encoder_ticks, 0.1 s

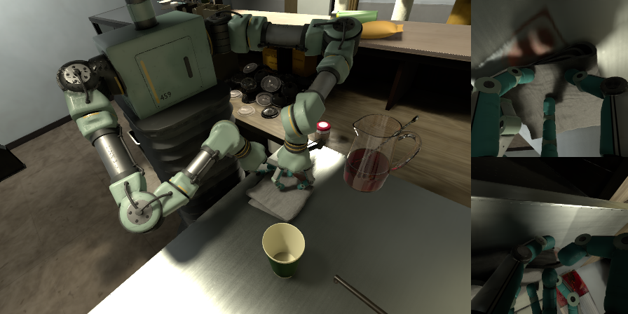R joints 54 11 -85 119 -165 90 173, 335 137 924, 13 51 -85, 8 85 52, 10, tips 0 0 147, 17 10 109, -17 10 108. L joints 88 34 -108 110 -119 85 69, 429 140 942, -8 -3 -100, 95 30 -9, 46, tips 0 31 146, 27 -15 146, -26 -15 146. Torso joints 465. Camera 769 -218 1519, -65 35 -68, 59 79 -15
2657,2170,1077,3402,176,3077,4012,10,0,0,147,17,10,109,-17,10,108,3045,2434,817,3298,698,3019,2835,46,0,31,146,27,-15,146,-26,-15,146,465

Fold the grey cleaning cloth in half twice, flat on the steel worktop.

2657,2170,1077,3402,176,3077,4012,10,0,0,147,17,10,109,-17,10,108,3044,2434,817,3297,698,3018,2834,34,0,23,144,15,-9,143,-15,-8,143,465
